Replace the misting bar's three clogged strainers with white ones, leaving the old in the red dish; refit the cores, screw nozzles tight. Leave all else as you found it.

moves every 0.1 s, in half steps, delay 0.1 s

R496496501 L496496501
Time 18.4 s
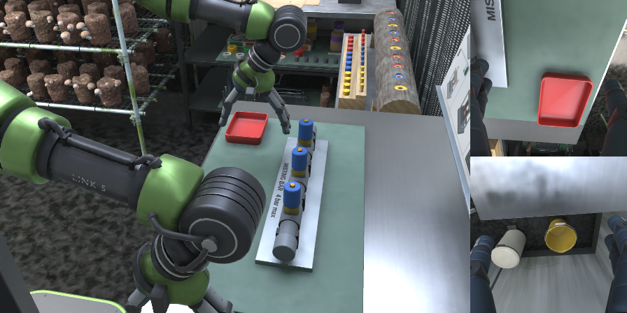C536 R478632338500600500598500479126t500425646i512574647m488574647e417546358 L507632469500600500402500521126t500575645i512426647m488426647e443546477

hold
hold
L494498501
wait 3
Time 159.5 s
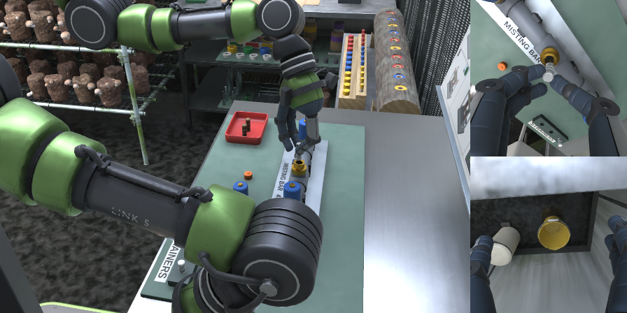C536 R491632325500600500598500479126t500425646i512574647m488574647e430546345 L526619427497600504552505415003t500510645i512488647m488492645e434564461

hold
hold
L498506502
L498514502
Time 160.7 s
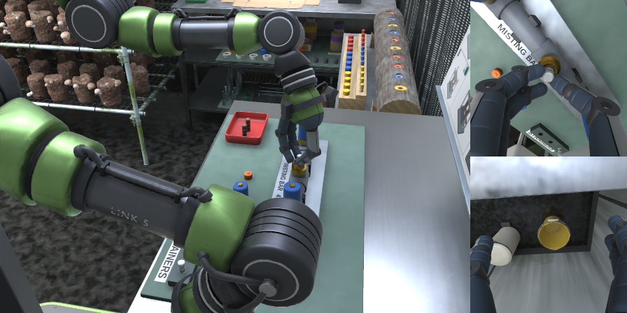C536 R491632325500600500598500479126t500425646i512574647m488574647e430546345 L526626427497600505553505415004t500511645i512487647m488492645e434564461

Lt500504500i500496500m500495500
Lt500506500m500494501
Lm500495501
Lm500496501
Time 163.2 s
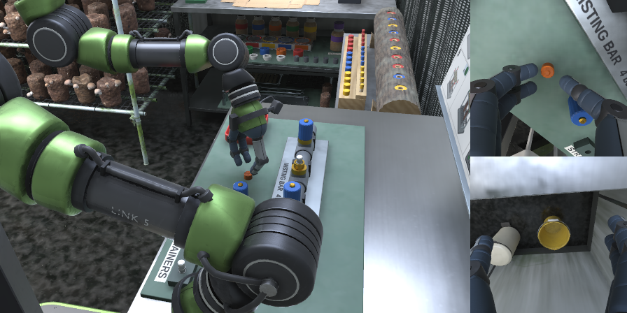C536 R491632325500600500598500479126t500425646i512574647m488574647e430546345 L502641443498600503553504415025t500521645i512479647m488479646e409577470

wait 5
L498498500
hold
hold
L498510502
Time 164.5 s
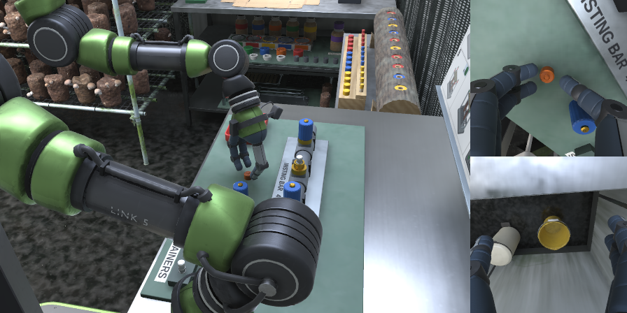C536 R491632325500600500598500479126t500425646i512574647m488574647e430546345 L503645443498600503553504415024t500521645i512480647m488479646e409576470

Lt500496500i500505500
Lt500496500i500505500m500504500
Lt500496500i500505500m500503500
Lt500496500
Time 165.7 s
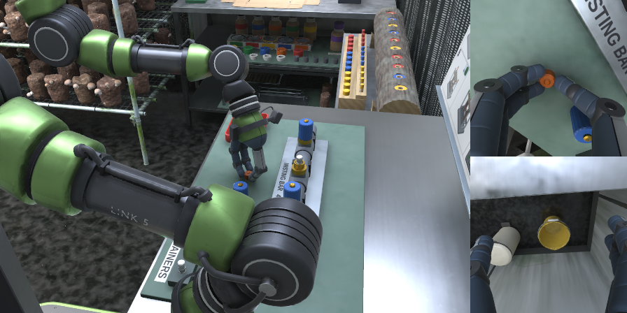C536 R491632325500600500598500479126t500425646i512574647m488574647e430546345 L502647443498600503553504415010t500515645i512487646m488489647e410576470

L498440500
L503420496
L510406492
L525408486
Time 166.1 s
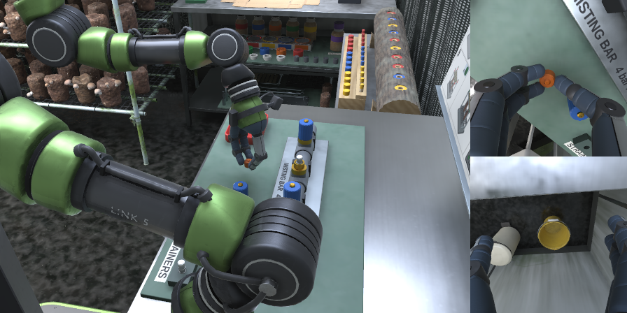C536 R491632325500600500598500479126t500425646i512574647m488574647e430546345 L503637443498600503553504415010t500515645i512487646m488489647e409577470

L543412475
L561430462
L580448449
L589470444
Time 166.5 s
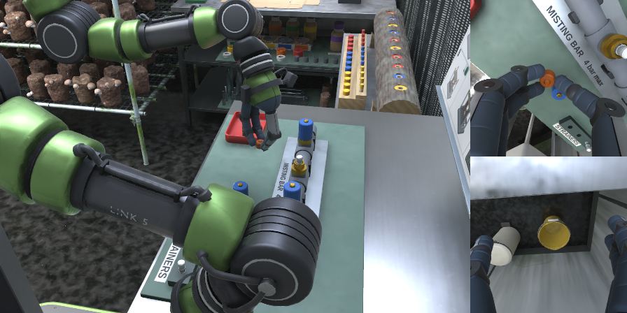C536 R491632325500600500598500479126t500425646i512574647m488574647e430546345 L510623438498600503553504415010t500515645i512487646m488489647e415574468

L587484446
L571494456
L550496468
L530498481
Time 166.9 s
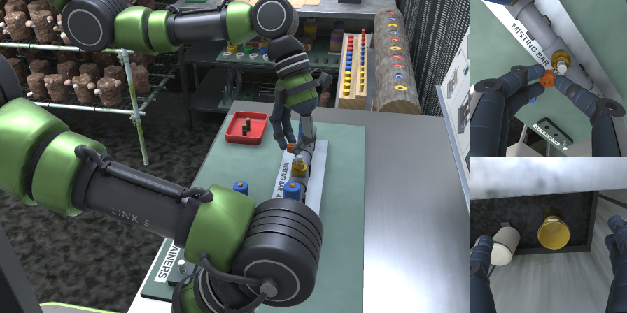C536 R491632325500600500598500479126t500425646i512574647m488574647e430546345 L525620430497600504553505415010t500515645i512487646m488489647e431567463

hold
hold
hold
hold
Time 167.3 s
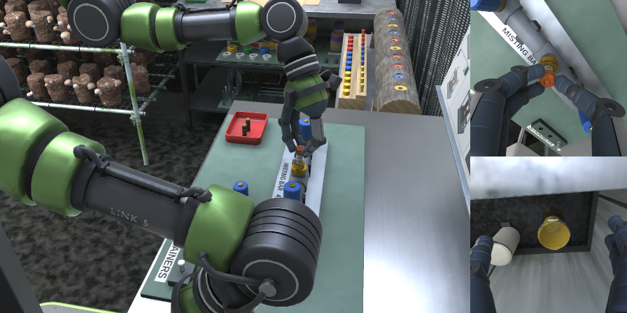C536 R491632325500600500598500479126t500425646i512574647m488574647e429546345 L528620428498600503553504415010t500515645i512487646m488489647e435564461

L498506500
L498512500
L498518500
L496516501t500497499i500502500
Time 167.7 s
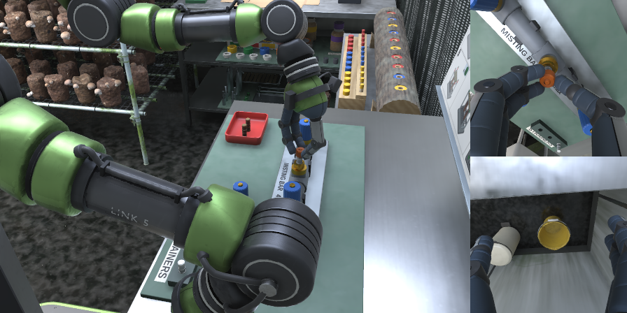C536 R491632325500600500598500479126t500425646i512574647m488574647e430546345 L528621428498600503553504415010t500515645i512487646m488489647e435564461

L496512501t500499500i500501500m500501500
Lt500501500i500499500m500499500
L498500502t500502500i500498500m500498500
Lt500504500i500496500m500496500
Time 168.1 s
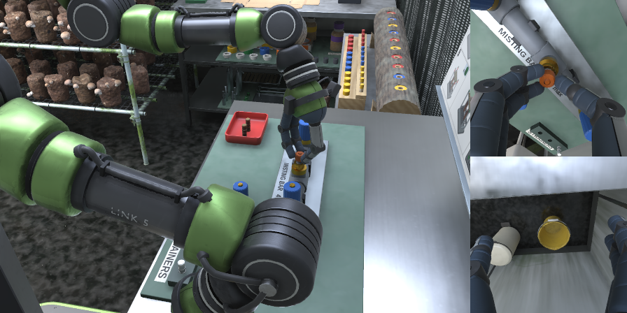C536 R491632325500600500598500479126t500425646i512574647m488574647e430546345 L528624428498600503553504415011t500516645i512487647m488488647e435564461

Lt500505500i500495500m500495500
Li500495500m500493500
Li500496500
hold
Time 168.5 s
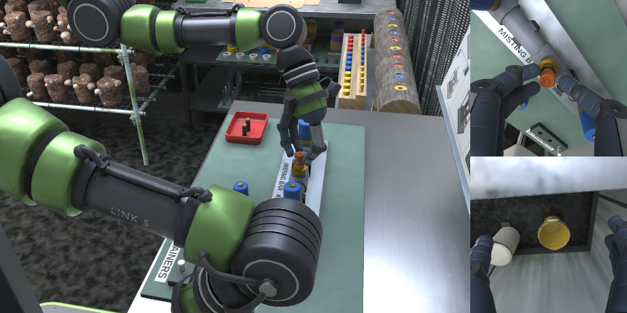C536 R491632325500600500598500479126t500425646i512574647m488574647e430546345 L528624428498600503553504415022t500521645i512481647m488482647e435564461

L498492502
L498482502
L494474501
L486472500
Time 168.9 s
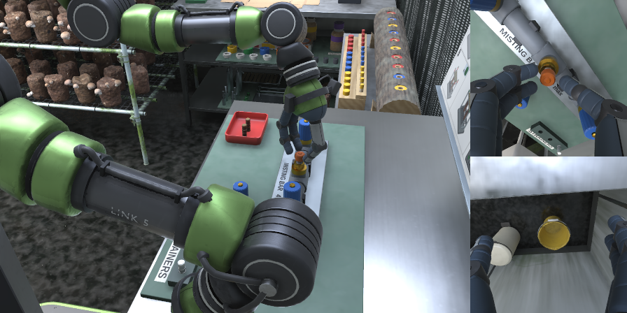C536 R491632325500600500598500479126t500425646i512574647m488574647e430546345 L528623428498600503553504415024t500521645i512480647m488480647e435564461

L470474497504500503500t500507500i500493500m500493500
L452480494511500506500
L426488491520500512500
L402496489527500517500
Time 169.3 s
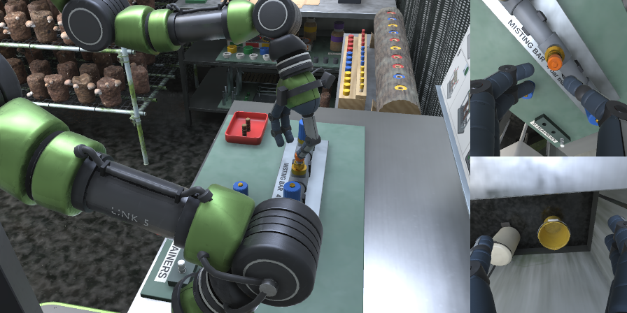C536 R491632325500600500598500479126t500425646i512574647m488574647e430546345 L524619427497600505553506415033t500526645i512475647m488476647e432566461

L393508485533500520500
L397526486533498522500
L415546489527498517500
L438566495
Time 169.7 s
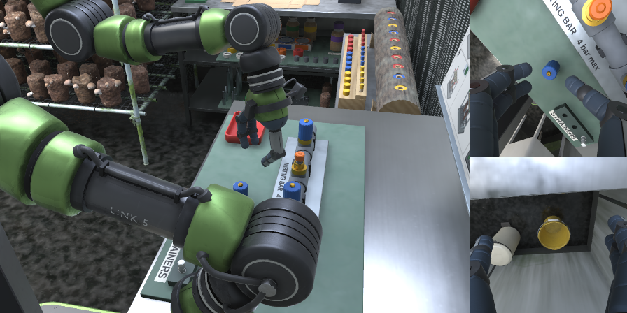C536 R491632325500600500598500479126t500425646i512574647m488574647e430546345 L505621425485596524551529419038t500528645i512473647m488473647e425569458

L460572499507500505500
L480560500
L490538500
L496518501
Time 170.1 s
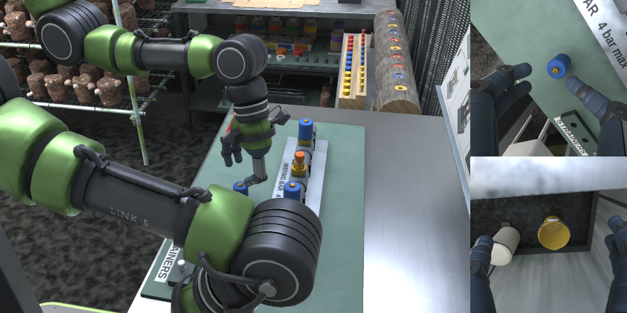C536 R491632325500600500598500479126t500425646i512574647m488574647e430546345 L499632425482594530550535421038t500528645i512473647m488473647e421571457

hold
hold
hold
L498510502
L498522502
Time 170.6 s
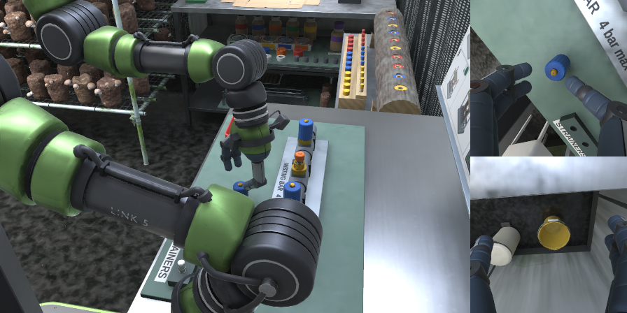C536 R491632325500600500598500479126t500425646i512574647m488574647e430546345 L499633425482594529550535421038t500528645i512473647m488473647e420571457

L498538502
L498546502
L498546502
L498538502t500496500i500505500m500505500
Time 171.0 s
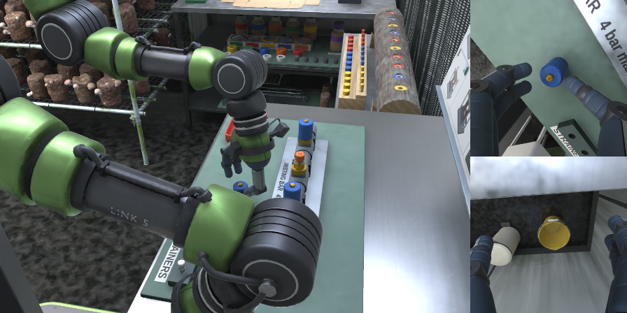C536 R491632325500600500598500479126t500425646i512574647m488574647e430546345 L498639425481594529550535421038t500528645i512473647m488473647e421571457

L498522502t500490500i500506500
Lt500490500m500506500
Lt500495500i500506500m500506500
Lt500501500i500501500m500506500
